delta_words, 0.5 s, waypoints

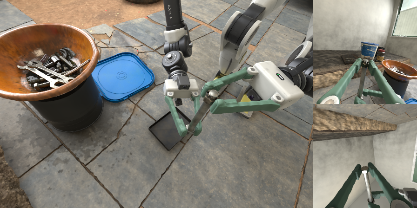R 117 368 168, 8 -4 -100, 100 1 8, 21. L 127 227 170, -95 -3 -31, -31 2 95, 23. Camera 747, 7 83 55, 100 -8 0

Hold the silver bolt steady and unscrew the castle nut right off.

R away 1 tipaway 0 close 21 L up 1 near 1 tipnear 1 close 23
